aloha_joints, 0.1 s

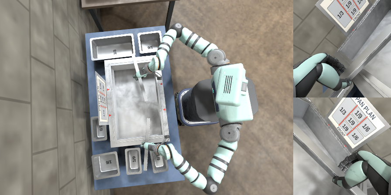R joints 77 66 -43 113 82 -91 79, 598 -186 186, 14 2 -99, 98 17 14, 17, tips 13 23 104, 18 52 105, 3 53 105. L joints 82 81 -56 113 85 -71 68, 597 247 186, 14 -3 -99, -97 19 -14, 17, tips 13 -23 105, 18 -53 105, 3 -53 105. Torso joints 145. Base. Camera 581 114 1349, -1 -14 -99, -99 11 0
[1.431, 1.421, -0.973, 1.966, 1.480, -1.240, 1.183, 0.21, 0.013, -0.023, 0.105, 0.018, -0.053, 0.105, 0.003, -0.053, 0.105, 1.338, 1.157, -0.759, 1.972, 1.435, -1.593, 1.381, 0.21, 0.013, 0.023, 0.104, 0.018, 0.052, 0.105, 0.003, 0.053, 0.105, 0.145, 0.000, 0.000, 0.000]

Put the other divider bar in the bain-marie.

[1.427, 1.370, -0.957, 1.911, 1.545, -1.163, 0.962, 0.03, 0.014, -0.040, 0.100, 0.017, -0.042, 0.102, 0.004, -0.047, 0.103, 1.300, 1.154, -0.711, 1.922, 1.480, -1.458, 1.120, 0.03, 0.015, 0.039, 0.099, 0.017, 0.041, 0.101, 0.003, 0.049, 0.103, 0.146, 0.000, 0.000, 0.000]
